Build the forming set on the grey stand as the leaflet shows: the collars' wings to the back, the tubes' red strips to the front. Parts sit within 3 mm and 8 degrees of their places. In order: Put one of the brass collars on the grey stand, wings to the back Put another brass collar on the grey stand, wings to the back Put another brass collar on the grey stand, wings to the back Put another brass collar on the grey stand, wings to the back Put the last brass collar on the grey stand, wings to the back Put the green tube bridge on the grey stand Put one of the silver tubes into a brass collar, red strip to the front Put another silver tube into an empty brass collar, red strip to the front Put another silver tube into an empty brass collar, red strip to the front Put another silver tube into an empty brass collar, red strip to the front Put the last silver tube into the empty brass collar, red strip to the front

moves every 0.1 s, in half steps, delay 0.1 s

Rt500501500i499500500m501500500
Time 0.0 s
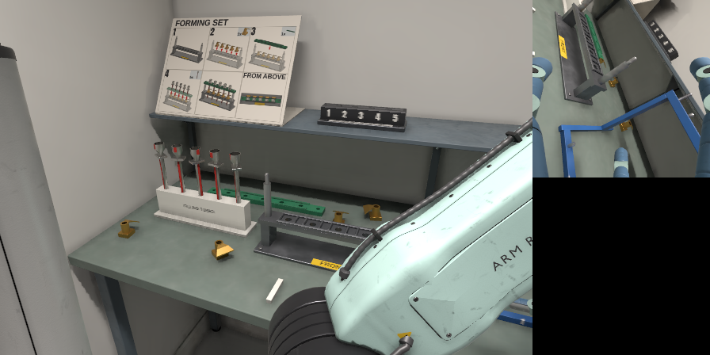C525 R599594366450507586578460548142t500418647i571541647m429541647e582517323

R495500502t500512500i490494500m510494500
R489502507498500499500
R477504517494498498500t500511499i491495499m509495499
R462504527493496495500t500507499i491495499m509495499
R444506537491496495500t500506500i490495500m510495500
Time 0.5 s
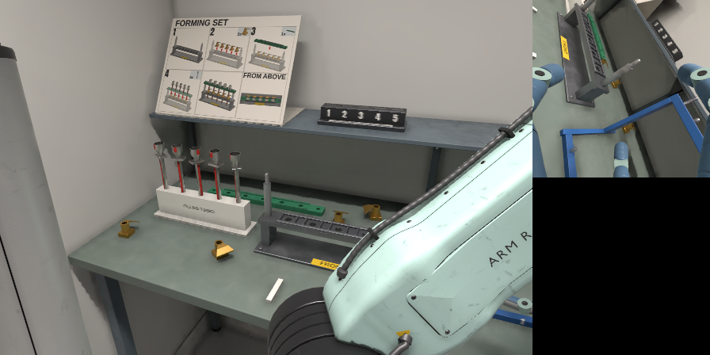C525 R595595368449509586577460550122t500431647i560534647m440534647e581516325

R428508544488496493500t500505500i490494500m510494500
R416510554486494493500t500506500i489494500m511494500
R405510561484492492500t500507500i490494500m510494500
R397512565482490491500t500508500i490494500m510494500
R395512566482490491500t500508500i490494500m510494500
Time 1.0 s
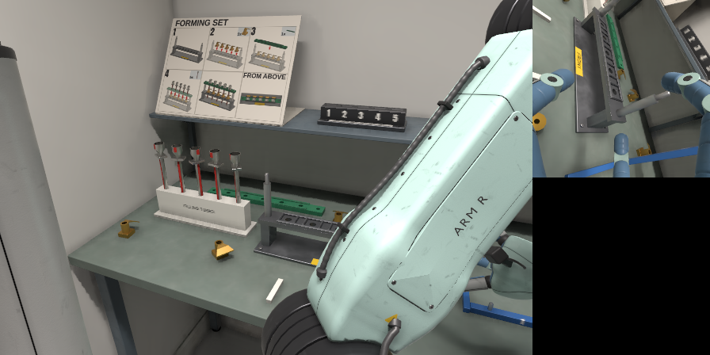C525 R570598384445525580570462560089t500442647i543525647m457525647e563505338

R395512566482492491500t500508500i490494500m510494500
R395510566482492491500t500509500i491494500m509494500
R393510565483490489500t500509500i496497500m504497500
R392512562483490489500t500512500i496498500m504498500
R390512562484492492500t500508500i499500500m501500500
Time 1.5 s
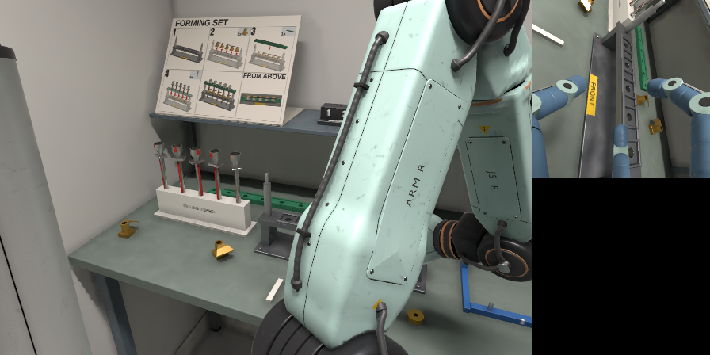C525 R543601399442541570562467571066t500454647i533519647m467519647e543498346

R391510560486492493500t500507499i488494497m512494497
R391510558486492491500t500505500i499499500m501499500
R389512557486494491500t500509498i489493497m511493497
R387512557486494491500t500502500i504502501m496502501
R386510554487492489500
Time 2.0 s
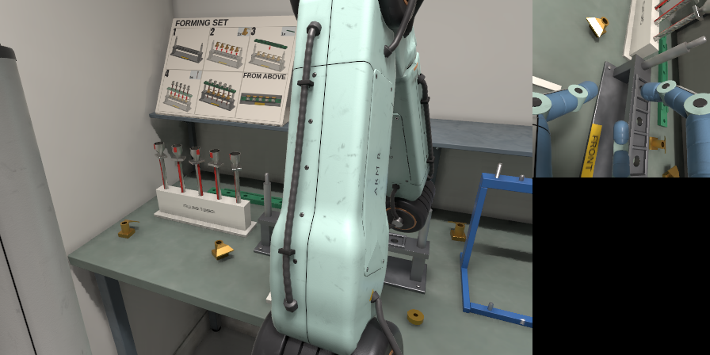C525 R513606415442555559554472579046t500466646i525514645m475514645e522494347

R385510551489492490500t500497501
R383510551489494490500
R383510553489494490500
R383510551489494490500
R383512551491494490500
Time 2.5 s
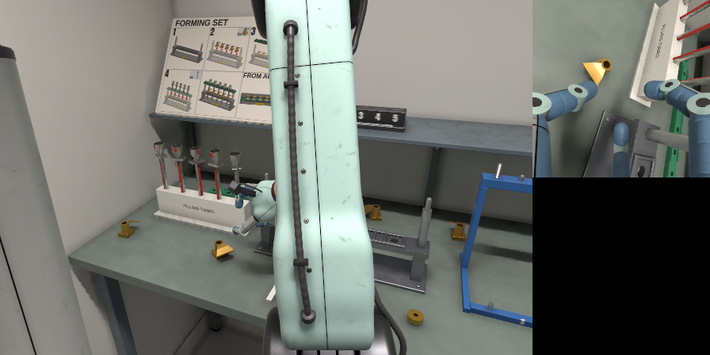C525 R482609428445568548545476586055t500464646i530517646m470517646e510494348

R381512550491492490500
R383512551491494490500
R381512550491494490500
R387512546493494489500
R395512542495494490500
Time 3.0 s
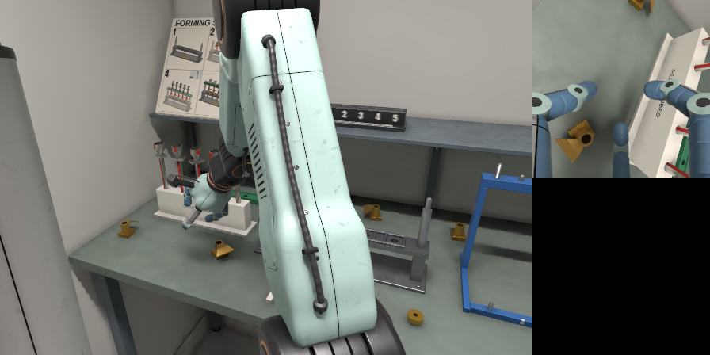C525 R450614440450578538537480590055t500464646i531517646m469517646e500500357

R401510538495496492500
R406510536496496492500
R407512534499496491500
R407514534501498492500
R407514532501498492500
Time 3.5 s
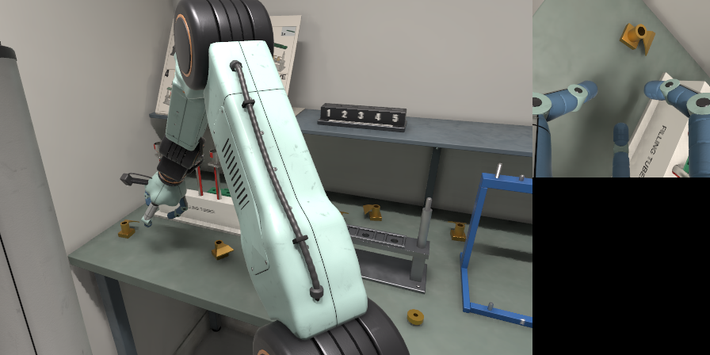C525 R422618450457584534531479593055t500464646i531517646m469517646e484512369

R409512528502498490500
R421512524503498491500
R435510521502498494500
R454508515501498496500
R471506509
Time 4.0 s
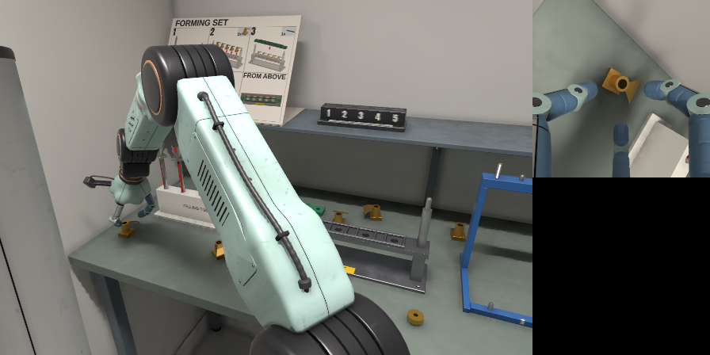C525 R402621456463587534527476593055t500464646i531517646m469517646e472524374

R483502505501500498500
hold
R500500500
hold
hold
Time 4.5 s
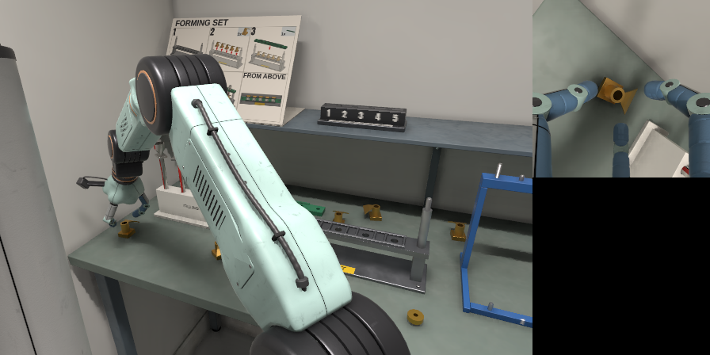C525 R400622457464587534527475593055t500464646i531517646m469517646e471526374

R502502501500502500500
R501506503500504500500
R502516505502506501500
R501528509501508503500
R498536510499508502500
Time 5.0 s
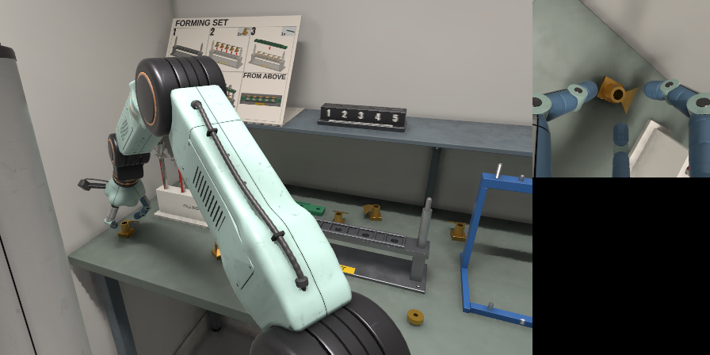C525 R401625458465586536531475592055t500464646i531517646m469517646e470528375

R494538511
R492532510
R495522507
R499510504
R500504500
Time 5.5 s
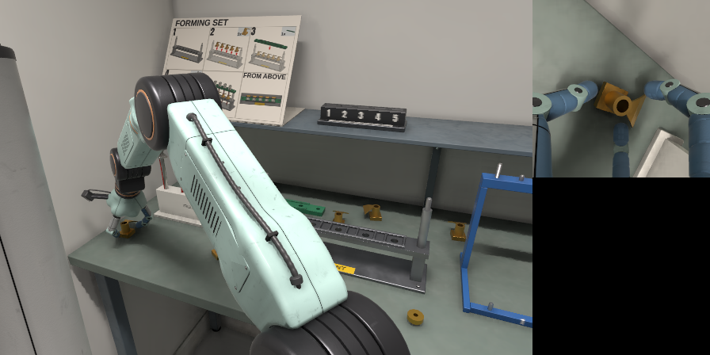C525 R400632460465586536533475591055t500464646i531517646m469517646e468533378

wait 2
Ri499500500m501500500
Rt500504500i496498500m504498500
hold
Rt500504500i496498500m504498500
Rt500504500i496498500m504498500
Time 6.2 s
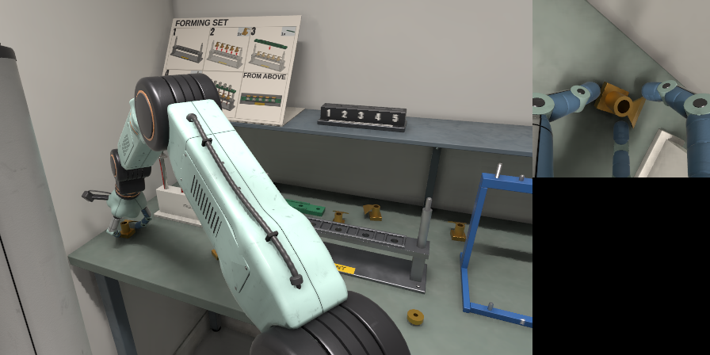C525 R400632460465586536533475591048t500467646i527516646m473516646e468533378

Rt500504500i496498500m504498500
Rt500504500i496498500m504498500
Rt500504500i496498500m504498500
Rt500504500i496498500m504498500
Rt500504500i496498500m504498500
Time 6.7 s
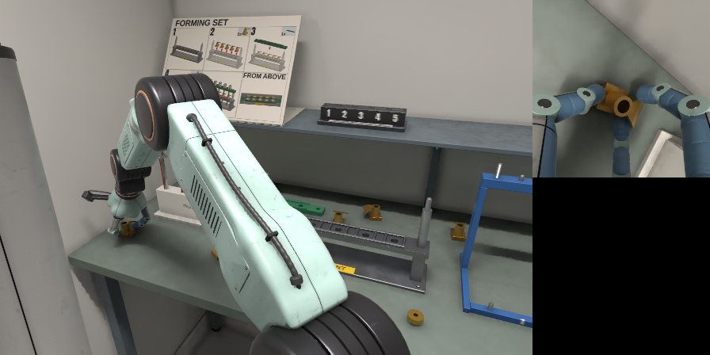C525 R400632460465586536533475591036t500473646i522513646m478513646e468533378

Rt500504500i496498500m504498500
Rt500504500i496498500m504498500
Rt500504500i496497500m504497500
Rt500504500i496497500m504497500
Rt500504500i496497500m504497500
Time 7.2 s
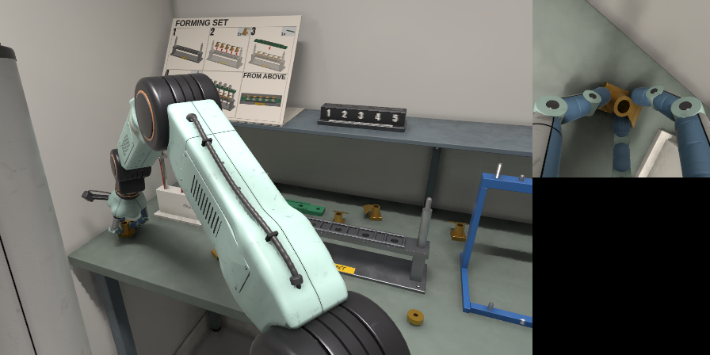C525 R400632460465586536533475591023t500480646i517510647m484509646e468533378

Rt500504500i501501500m504498500
R500500500t500501500i498499499m501499499
Rt500503498i493496497m506497497
Rt500506497i489494495m508495495
hold
Ri491496496
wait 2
R503492499
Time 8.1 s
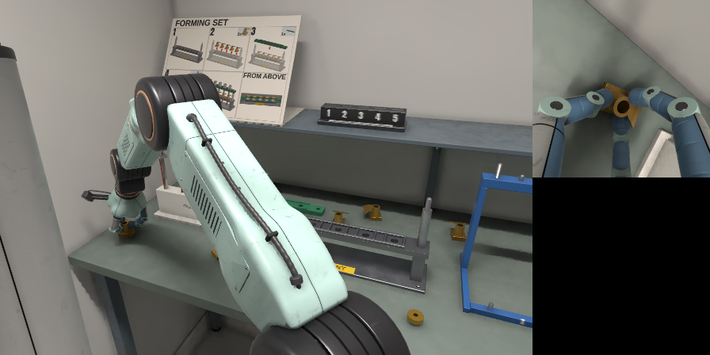C525 R400632460465586536533475591018t500482646i515508646m486508646e468533378

R506482496
R512466490
R521454482
R541444477500502500500
R562438472t500507497i491495495m510496495
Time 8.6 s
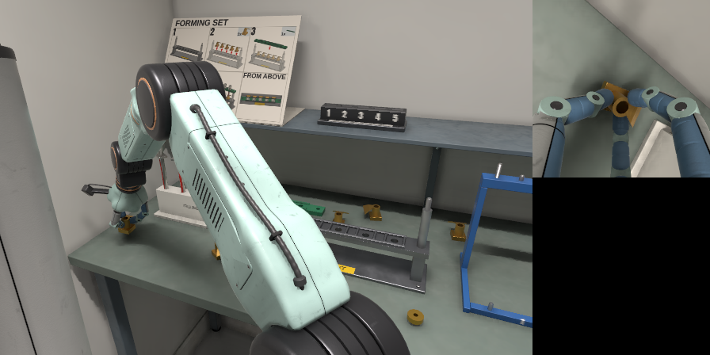C525 R402626458465586536533475591018t500482646i515508646m485508646e471527375

R585440467501502498500t500508497i489495495m512495495
R601442463501504498500t500508496i489495494m512495494
R606448460498504499500m512494494
R610452462498504499500
R614458463499504497500
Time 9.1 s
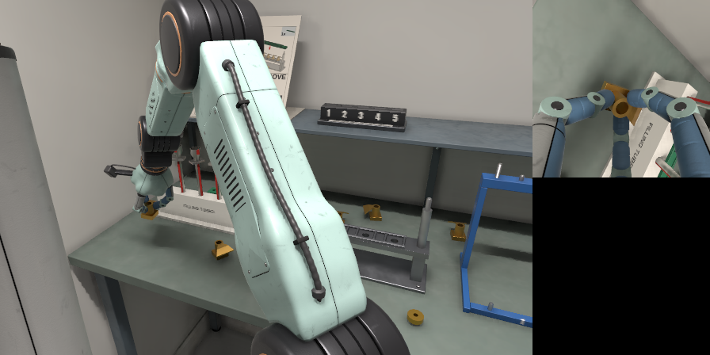C525 R428609448466586538536475590017t500483645i514507646m485508646e489504360

R616460462499504497500
R616462464500504500500
R618462464500504500500
R619464467499504497500
R619466467499504497500
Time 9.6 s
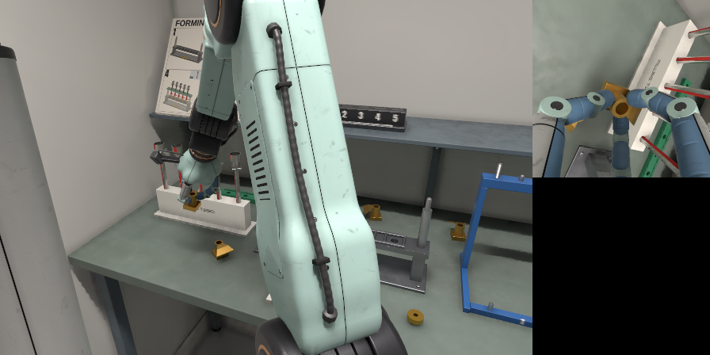C525 R456599439467586539539474588017t500483645i514507645m485508646e501495347

R618468469499504497500i490497496m513493493
R617472473499506497500
R618476482
R614484491
R597498508499502497500
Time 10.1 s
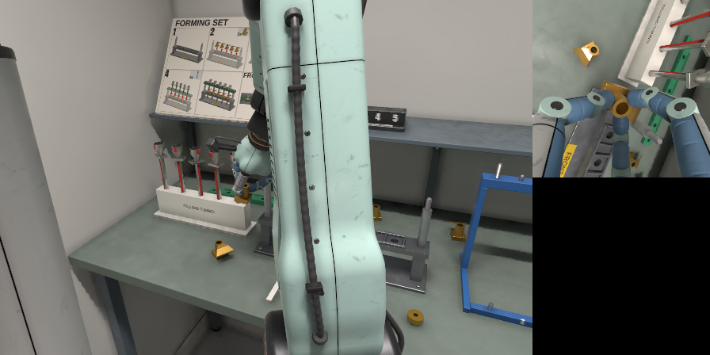C525 R488591432469586541543474587017t500483645i514508646m485508646e508489333

R580512525
R560530539
R545544546
R527552538
R513552522
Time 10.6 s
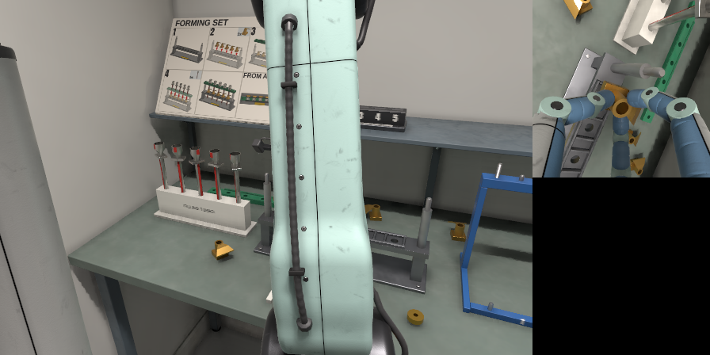C525 R508596439469586540543475587017t500484645i514508646m485508646e511492343

R505538508
R501524503
R500510500
hold
hold
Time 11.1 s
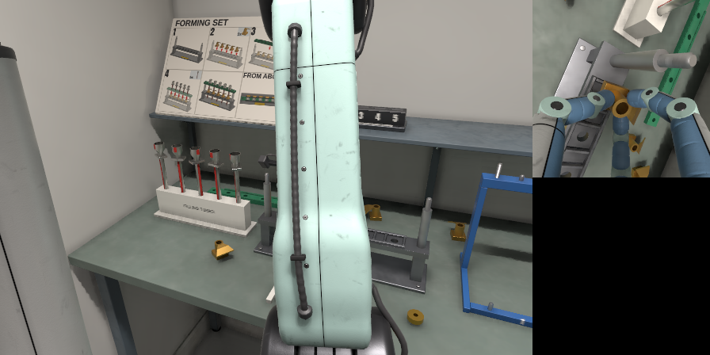C525 R509605442470586540543475587017t500484645i514508646m485508646e512495350

R501498498501502498500t499506497i489497495m514493492
R501500498499504497500
R499502497496504494500
R499502497495506492500
R499502497495508492500
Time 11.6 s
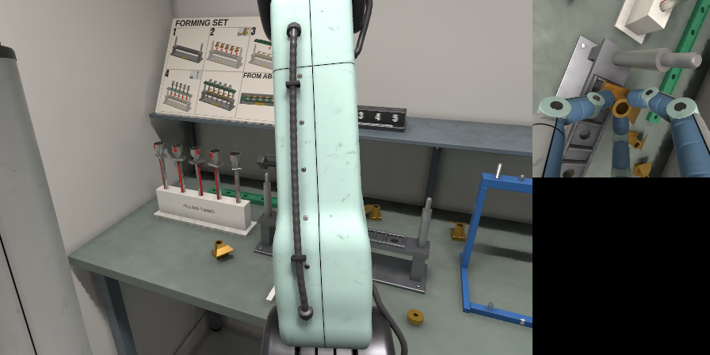C525 R509606441474588539544475586017t500483645i514508646m485508646e512495350

R501504496495508490500
R501508496495506490500
R499512497495506492500
R501514498
R500516500499502497500
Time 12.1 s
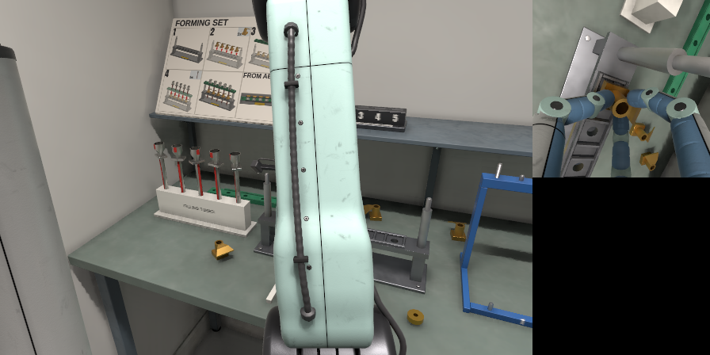C525 R510608441484592537548475584017t500483645i514508646m485508646e510495350

R500512500
R500508500
Rt499506498i490498496m514494493
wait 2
Rt500503499i495499498m507497497
Rt500500499i499500500m500499500
Rt500498500i502501500m498501500
Rt500496500i503502500m497502500
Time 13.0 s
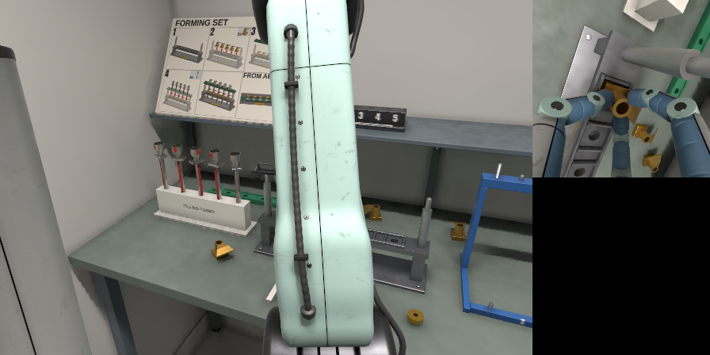C525 R510610441485592537548475584019t500483645i515508646m485509647e510496351

R500502500t500489501i510507500m490506500
Rt500481501i518511500m484509500
Rt500486501i515509500m487508500
Ri509505500m492505500
Ri502501500
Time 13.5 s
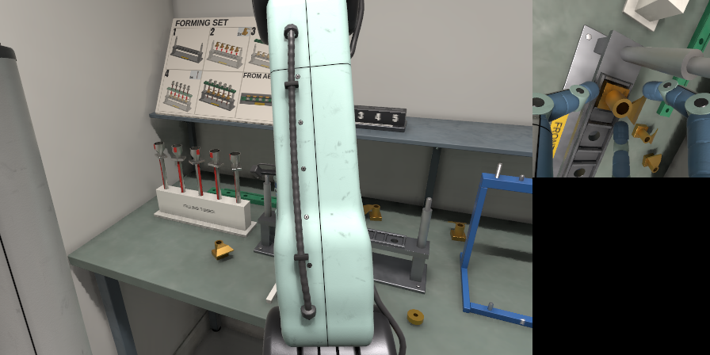C525 R510610441485592537548475584054t500465647i531517646m470517646e510496352

hold
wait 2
R501492498
R502484494
R503470491
R503456486
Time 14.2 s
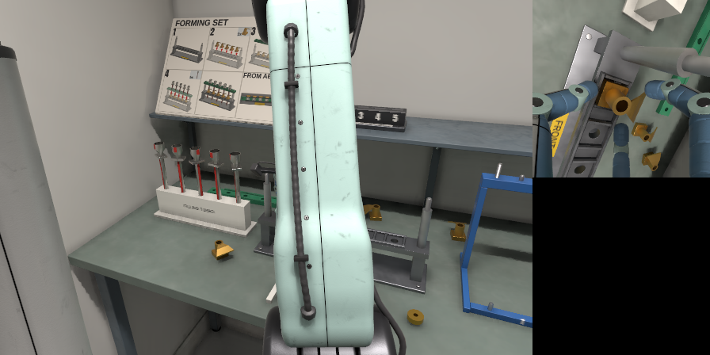C525 R510609440485592537548475584055t500465647i531518646m469518647e510495350

R502450477501500498500
R498454470501498496500
R487470461500494494500
R469488457499490491500
R446502455499488487500
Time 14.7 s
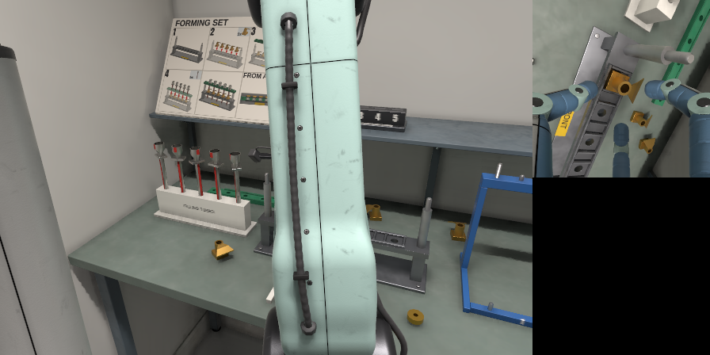C525 R510598433486592537546473585055t500465647i531518646m469518647e509491338

R427510456497484484500
R410520454496480482500
R402530453497478480500
R398534454497478480500
R396536453497478480500
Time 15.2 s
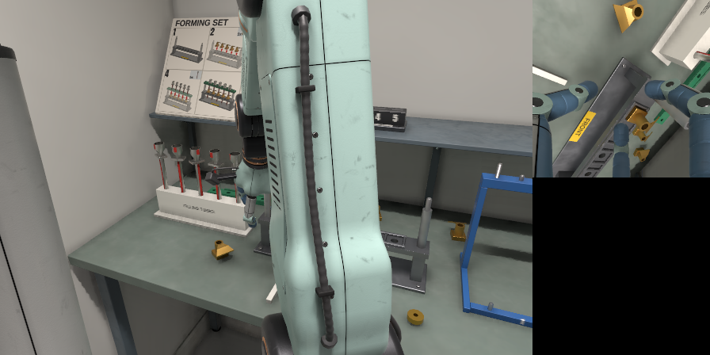C525 R490601420496594534526468591056t500465647i531518646m469518647e507489331

R397538456494478481500
R395538455494478481500
R394540457494478481500
R401538457494480481500
R409534462494482483500
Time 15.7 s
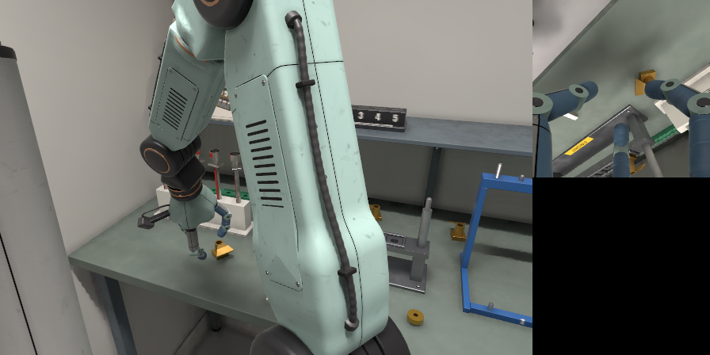C525 R462611408508595532500468595056t500465647i531518646m469518647e498492339

R423530467492482486500
R438524473493486489500
R453518478496490492500
R469512486498494495500
R482508491497496497500
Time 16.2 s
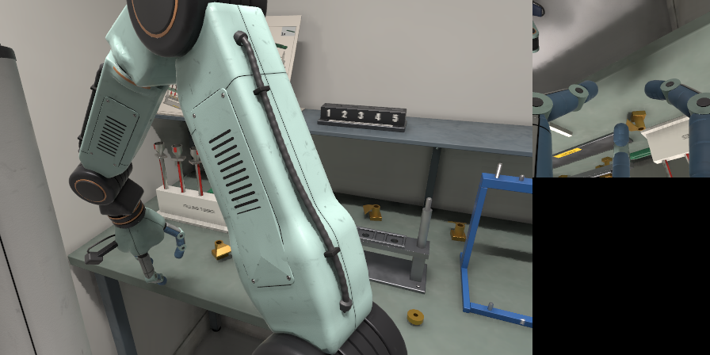C525 R442619399517594529483474595056t500465647i531518646m469518647e484498346

R491504497
hold
R500500500
hold
B500500499
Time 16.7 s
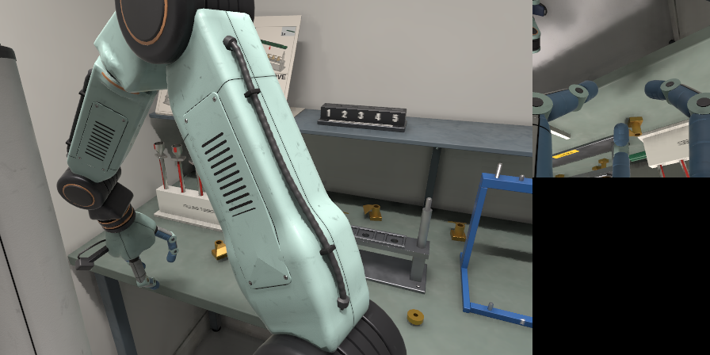C525 R440620398518594528481475595056t500465647i531518646m469518647e482500346

B501503491
B503508476
B505513459
B507517445
B508519437
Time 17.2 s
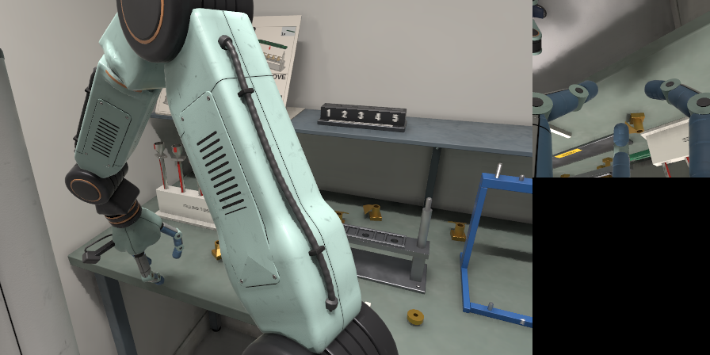C525 R442620402519594527487475596056t500465647i531518646m469518647e481500348

B508520433
B508520433
B508519440
B506515452
B504510466
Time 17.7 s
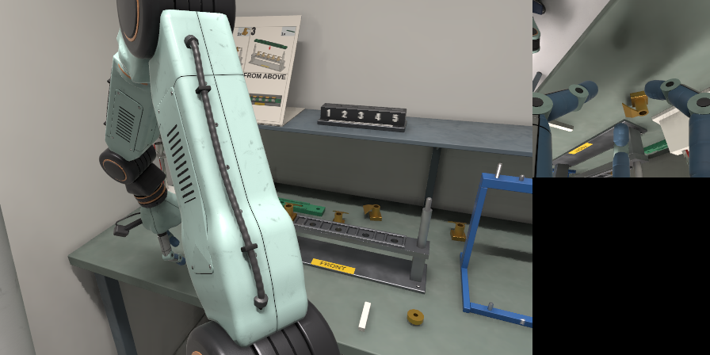C525 R452620418525594521510475596056t500465647i531518646m469518647e477500356

B502505483
B500503491
B500506482
B500511465
B500517450
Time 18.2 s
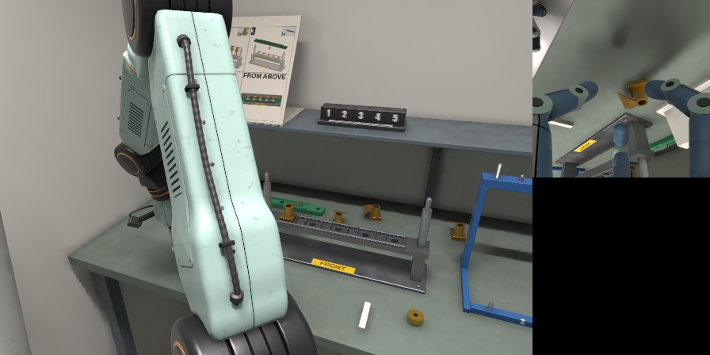C525 R457620422527594519519475595056t500465647i531518646m469518647e476500358

B500521440
B500522434
B500522433
B501521436
B501518447
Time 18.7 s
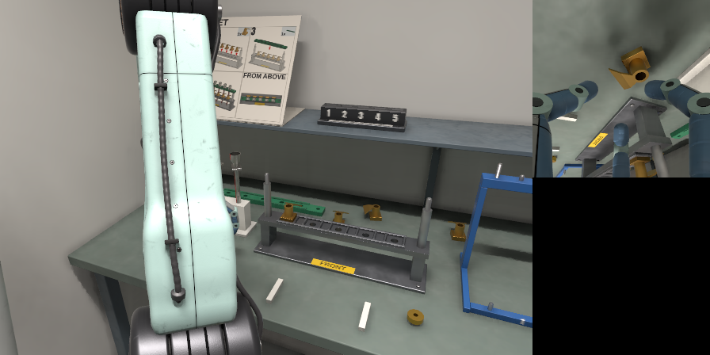C525 R469620428531594513540475588056t500465647i531518646m469518647e474500362

B500513460
B500508475
hold
hold
hold
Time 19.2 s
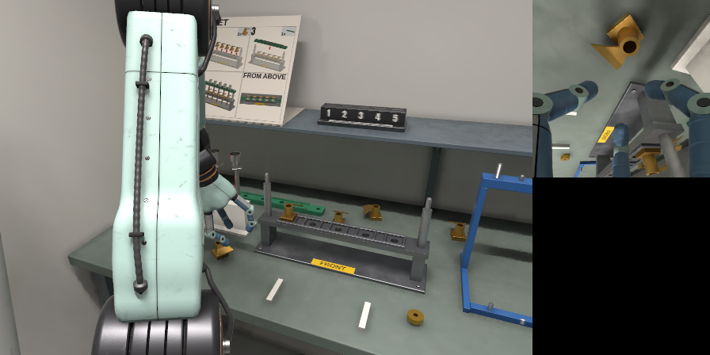C525 R477620431532594508551475583056t500465647i531518646m469518647e473500365

hold
hold
hold
hold
R493502502498498499500
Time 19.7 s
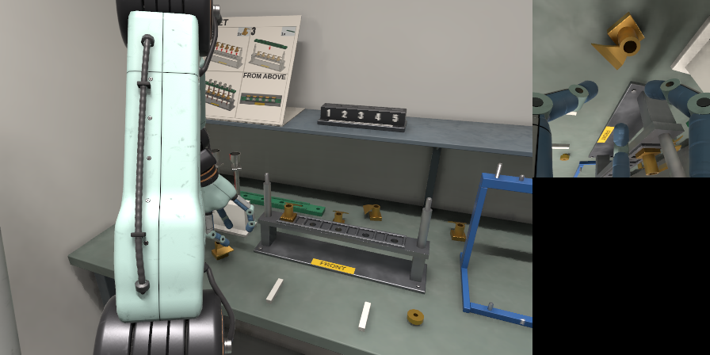C525 R477620431532594509551475583056t500465647i531518646m469518647e473500365

R483502505496496499500
R469504508494492498500
R458508510492488499500
R451508512490488498500
R453508511491488497500
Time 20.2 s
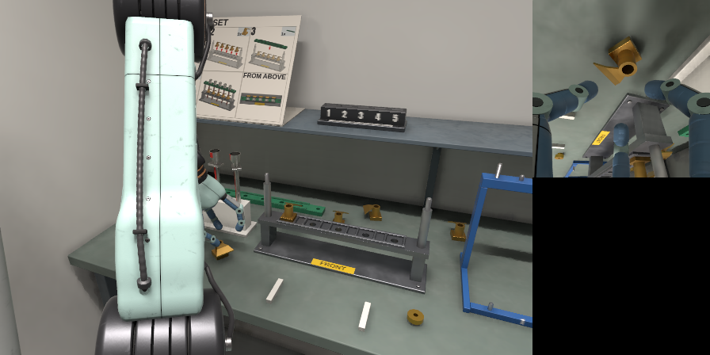C525 R470621433533594506544479587056t500465647i531518646m469518647e470501368

R465506508492490497500
R477504504496494500500
R491502501497498501500
R497500501
hold
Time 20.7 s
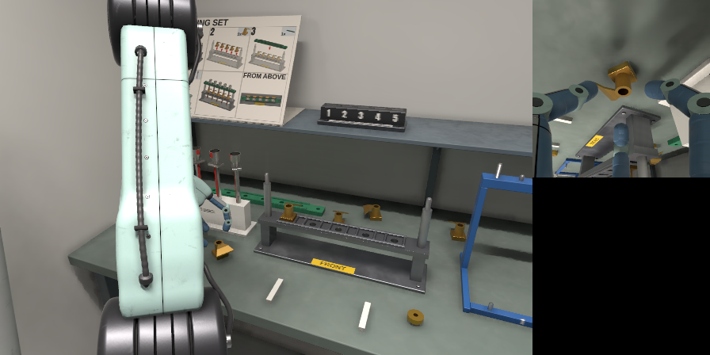C525 R463622434534594503539483591056t500465647i531518646m469518647e466504372

hold
R504504501
R508510503500502500500
R511520504500504500500
R513528505
R512534502
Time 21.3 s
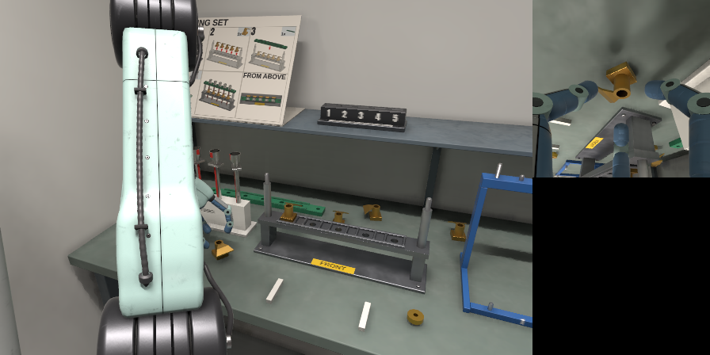C525 R464625435534594503540483590056t500465647i531518646m469518647e466506374

R510534502
R506524500
R504514501
R502506501
hold
